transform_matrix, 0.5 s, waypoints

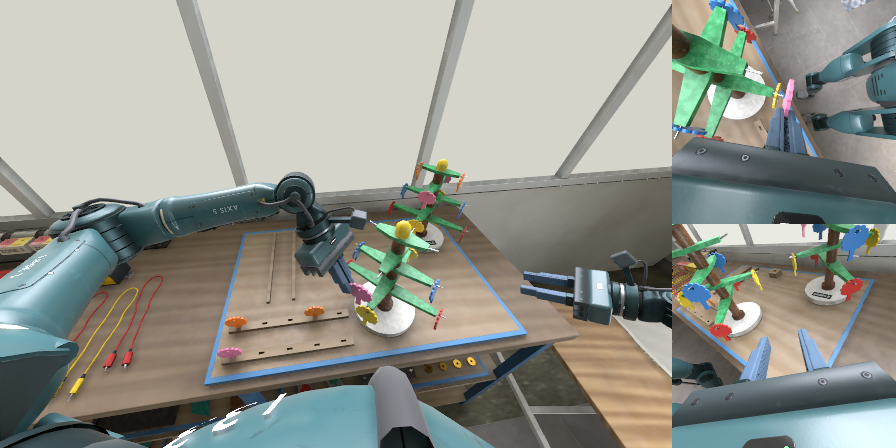R 515 -359 175, 43 80 -43, 88 -47 0, 40. L 377 51 240, -17 -47 -86, -94 34 0, 3. Base. Camera 113 18 618, 75 16 -64, 21 -98 0
right matrix: 0.203 0.881 0.427 0.515 0.378 -0.473 0.796 -0.359 0.903 -0.001 -0.429 0.175; gripper: 0.040
left matrix: -0.298 -0.939 -0.173 0.377 -0.812 0.345 -0.471 0.051 0.502 0.000 -0.865 0.240; gripper: 0.003
base: 0.000 0.000 0.000

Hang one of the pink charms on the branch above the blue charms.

right matrix: 0.203 0.881 0.427 0.515 0.377 -0.473 0.796 -0.359 0.904 -0.001 -0.428 0.175
left matrix: -0.362 -0.907 -0.214 0.391 -0.783 0.420 -0.458 0.025 0.506 0.002 -0.863 0.252; gripper: 0.000
